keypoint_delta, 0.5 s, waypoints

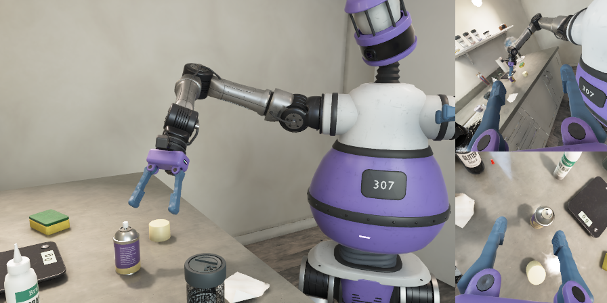R -159 283 741, -23 79 -57, -93 0 37, 84. L 472 95 789, -91 7 40, 41 20 89, 100. Camera 415, 0 22 98, 100 0 0

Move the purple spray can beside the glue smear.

R459520500502500501502500499 L500500500
